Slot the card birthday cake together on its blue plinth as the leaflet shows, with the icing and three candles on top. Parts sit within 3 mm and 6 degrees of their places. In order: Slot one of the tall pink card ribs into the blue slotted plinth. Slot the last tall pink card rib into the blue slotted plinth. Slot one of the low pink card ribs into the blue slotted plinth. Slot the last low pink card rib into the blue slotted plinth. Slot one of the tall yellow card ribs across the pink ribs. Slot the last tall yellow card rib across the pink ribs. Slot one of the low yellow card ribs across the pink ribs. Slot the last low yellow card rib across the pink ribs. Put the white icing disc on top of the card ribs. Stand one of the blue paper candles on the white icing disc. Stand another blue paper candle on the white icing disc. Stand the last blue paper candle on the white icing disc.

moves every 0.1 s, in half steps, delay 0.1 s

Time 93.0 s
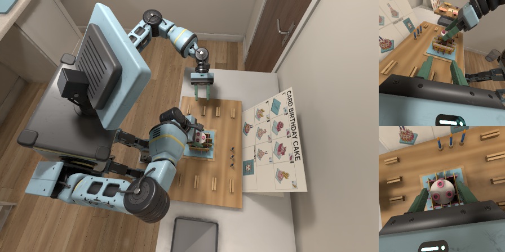C565 R510698325555583493489500401070e469627256 L512690372499538408400500501044e451653467

R506472499500498500500
R525464495
R560484488501494497500
R591510481500492496497
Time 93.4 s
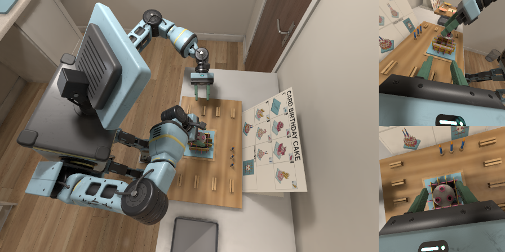C565 R514693325555583494490500401070e468626255 L512690372499538408400501501044e451653467

R604524475499492494500e511532496
R606526474498492492497e511532498
R602524476499490491500e512532505
R590522479499492494497
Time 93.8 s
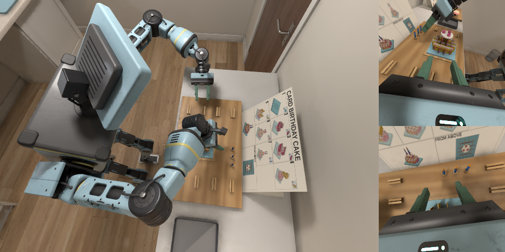C565 R539698319560580497497499400064e471634255 L512690372499538408400500501044e451653467

R570518484499494494500
R544512492500496496497
R523506496
R509502499501498497497
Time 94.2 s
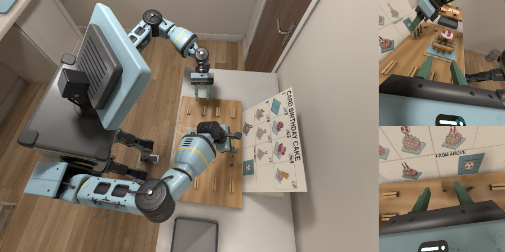C565 R549701317561579499500498400058e473638256 L512690372499538408400500501044e451653467

hold
R500500500500500500497
R500500500
R500500500500500500497
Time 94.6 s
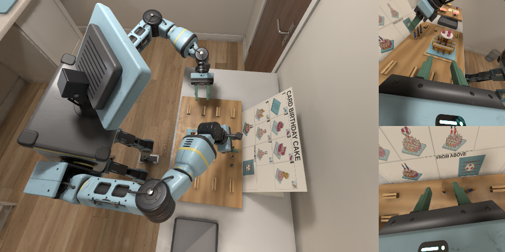C565 R550701317562578499501498400052e473639256 L512690372499538408400500501044e451653467

hold
R500500500500500500497
R500500500
R500500500500500500497
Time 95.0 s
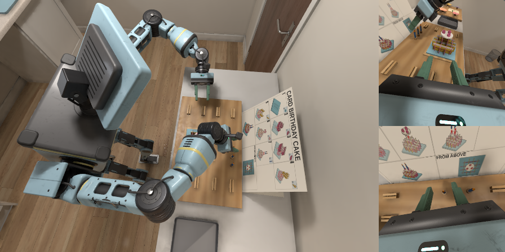C565 R550701317562578499501498400046e473639256 L512690372499538408400500501044e451653467

hold
R500506500500500500486
R500518500501500502500
R500532500503500501493
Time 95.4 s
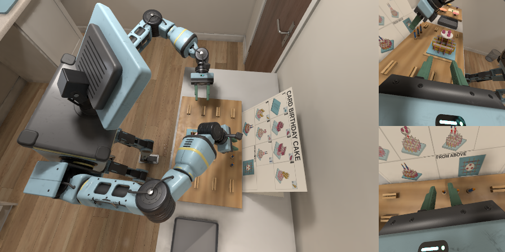C565 R550703317562579499501499400029e473640256 L512690372499538408400500501044e451653467

R500536500
R500536500500500500497
R500532500
R500524500
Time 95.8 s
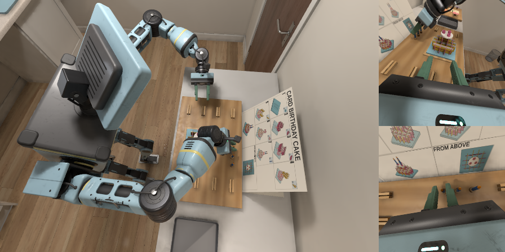C565 R550710317562579500501499400020e474644256 L512690372499538408400500501044e451653467

R500514500
R500504500
hold
R500498500500500500488
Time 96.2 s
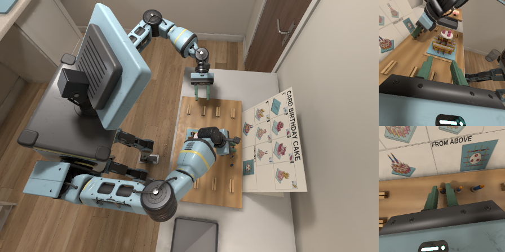C565 R550712317562579500501499400020e474645256 L512690372499538408400500501044e451653467

hold
hold
R500500500500500500497
hold
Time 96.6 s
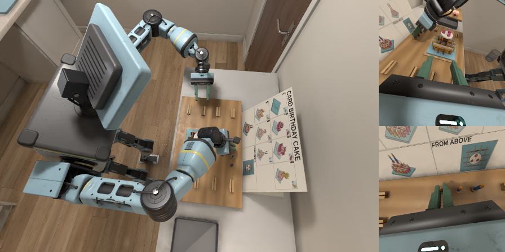C565 R550712317562579500501499400007e474645256 L512690372499538408400500501044e451653467

hold
R500492500
R500472500
R492452502
R471440506e489454493
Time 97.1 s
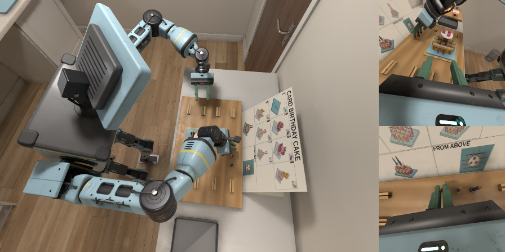C565 R549706317562579500501499400007e474642256 L512690372499538408400500501044e451653467

R449438512
R429444517
R417452521
R415456521
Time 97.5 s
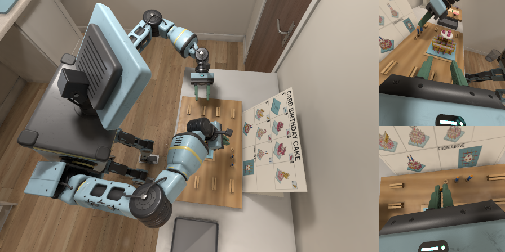C565 R538695320562579500501499400007e471634253 L512690372499538408400500501044e451653467

R415458521e481454495
R416460520
R429466517
R451486511
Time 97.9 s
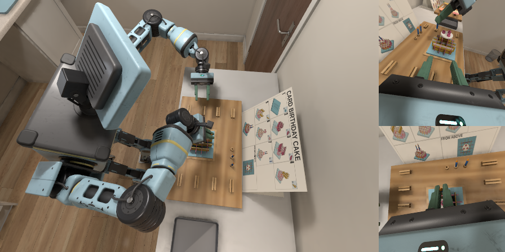C565 R518685324562579500501500400007e466623251 L512690372499538408400500501044e451653467

R472500507
R486506504
R495502503
R497500502
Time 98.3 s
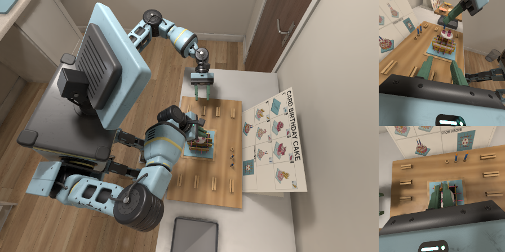C565 R514685325562579500500500400007e466622252 L512690372499538408400500501044e451653467

hold
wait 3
R500502500
R502504499501500502500
R501508497502500503500
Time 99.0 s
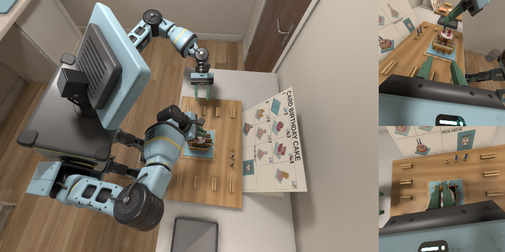C565 R514685325561579500501500400007e466622252 L512690372499538408400500501044e451653467

R501510497
R500512500
R501512502
R501510502
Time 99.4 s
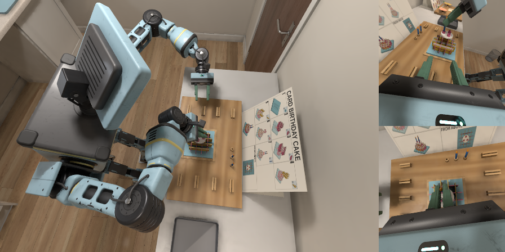C565 R514688325560580501501501400007e467624251 L512690372499538408400500501044e451653467

R500510500
R500510500
hold
R500500500
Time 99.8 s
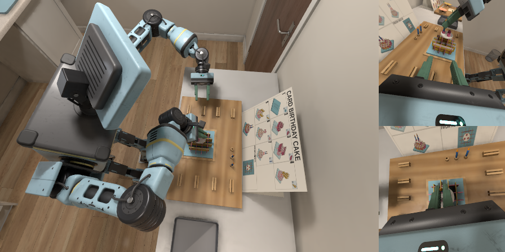C565 R514689325561579501501501400007e467625252 L512690372499538408400500501044e451653467

hold
hold
hold
hold
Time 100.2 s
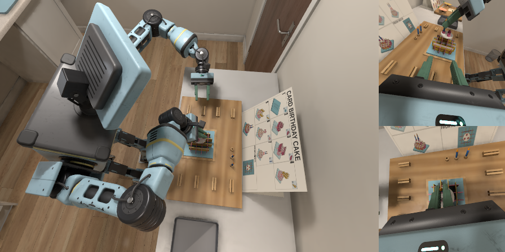C565 R514689325560580501501500400007e467625252 L512690372499538408400500501044e451653467

hold
R500500500500500500508
hold
hold
hold
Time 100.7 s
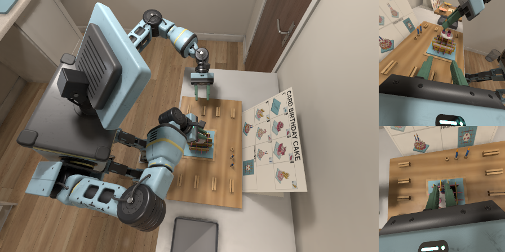C565 R514689325560580501501501400015e467625252 L512690372499538408400500501044e451653467

R500494500
R500472500
R507456496
R526458485
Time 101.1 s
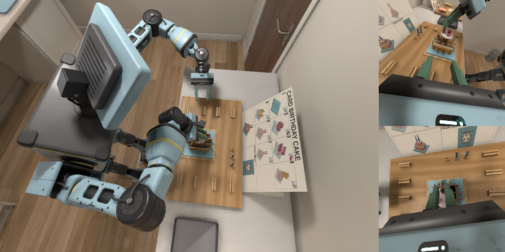C565 R514687325560580501501501400015e466624251 L512690372499538408400500501044e451653467

R549480473500500500505
R569514464
R579542457498500501511e511532487
R583550455499500498500
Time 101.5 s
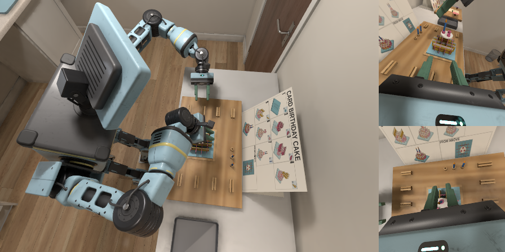C565 R526684319560580500500500400026e467627247 L512690372499538408400500501044e451653467

R581550456499500498508
R579550457
R571546463499500498504
R547540474
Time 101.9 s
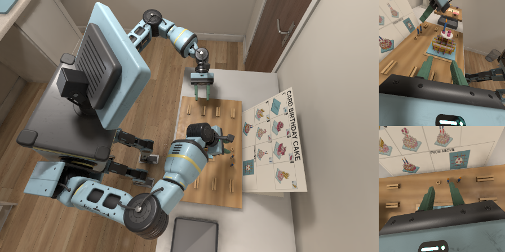C565 R543695310560580499500499400040e470636246 L512690372499538408400500501044e451653467

R527532486
R511516496
R503508498
hold
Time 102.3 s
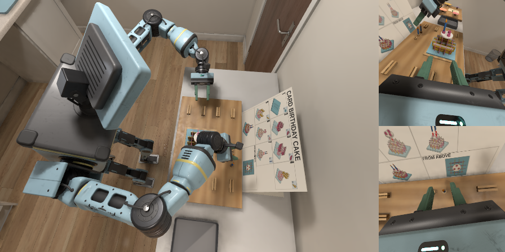C565 R548701307561580499500499400040e471639247 L512690372499538408400500501044e451653467

hold
hold
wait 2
R501514502502500499489
R504530502502500499482e503508505
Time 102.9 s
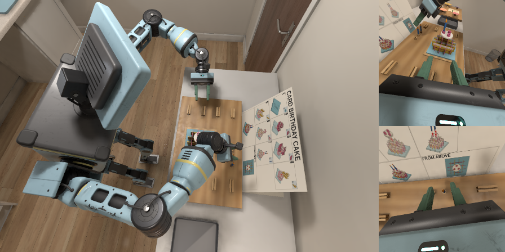C565 R548701307561579499500499400040e471640246 L512690372499538408400500501044e451653467

R503538501e505514504
R501536502e504518502
R500534500
R500528500
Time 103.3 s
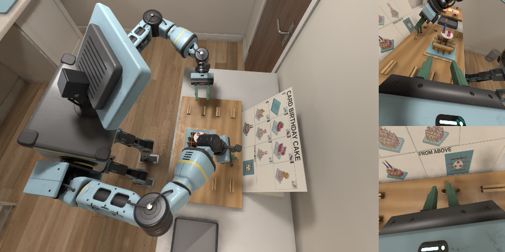C565 R549709307561579500501499400022e472643247 L512690372499538408400500501044e451653467

R499518498
R500506500502500499497
hold
R500500500500500500488
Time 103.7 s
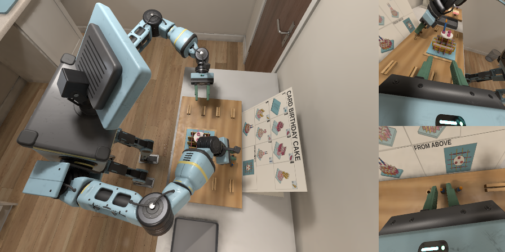C565 R549712307561579500501500400019e472645247 L512690372499538408400500501044e451653467

hold
hold
R500500500499500498497
hold
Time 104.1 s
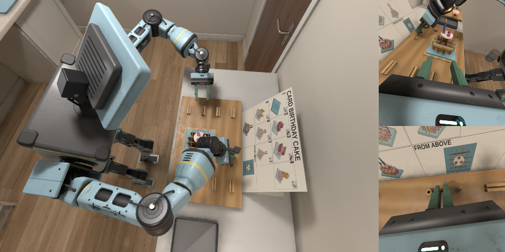C565 R549712307561579500500500400007e472645247 L512690372499538408400500501044e451653467

R500500500500500500500
R500496500
R500478500
R497452502
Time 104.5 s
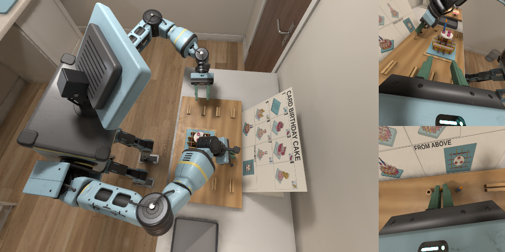C565 R549711307562579500500500400007e472644247 L512690372499538408400500501044e451653467

R484430507
R466420513e486448497
R443426522e481440495
R426438528e480446493
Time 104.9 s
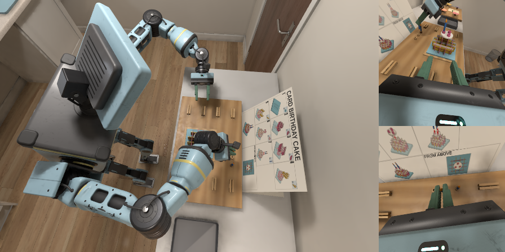C565 R545698308562579500500500400007e470637246 L512690372499538408400500501044e451653467

R416448531
R413454533499500503500
R413458533
R411460534
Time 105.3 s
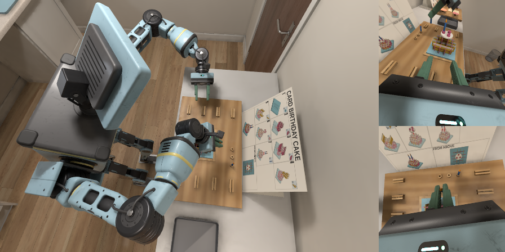C565 R526685315562579500501500400007e465625245 L512690372499538408400500501044e451653467

R413476533e488464519
R421496531
R449518521
R479532508499502503500
